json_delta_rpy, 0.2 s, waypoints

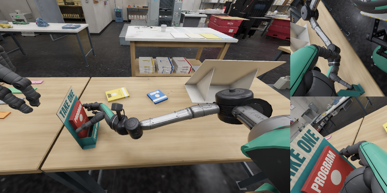R 474 74 128, 20 96 -20, 98 -21 -1, 96, tips 16 -17 121, 20 107 124, 4 111 123, -13 109 120, -27 100 104. L 352 155 342, 4 4 -100, 37 93 5, 96, tips 16 13 123, 23 -104 125, 6 -106 125, -10 -40 66, -22 -39 60. Base. Camera 115 -33 493, 69 -31 -66, -38 -92 3

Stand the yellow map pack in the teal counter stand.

{"right": {"position": {"x": -2.3, "y": -8.7, "z": 0.6}, "thumb": {"thumb_x": 0.0, "thumb_y": -1.3, "thumb_z": -1.0}, "index": {"index_x": 1.1, "index_y": 6.5, "index_z": -3.4}, "middle": {"middle_x": 0.1, "middle_y": 1.3, "middle_z": -0.9}, "ring": {"ring_x": 0.0, "ring_y": 2.5, "ring_z": -1.0}, "little": {"little_x": -1.3, "little_y": 10.4, "little_z": -6.6}}, "left": {"position": {"x": 0.1, "y": -0.2, "z": 0.3}, "thumb": {"thumb_x": 0.0, "thumb_y": 0.1, "thumb_z": 0.0}, "index": {"index_x": 0.1, "index_y": -1.6, "index_z": -1.0}, "middle": {"middle_x": -0.1, "middle_y": -0.2, "middle_z": 0.0}, "ring": {"ring_x": 0.0, "ring_y": -0.1, "ring_z": -0.2}, "little": {"little_x": 0.2, "little_y": 0.0, "little_z": 0.0}}, "base": {"forward": -0.1, "left": 0.0, "turn_left": 0.0}}
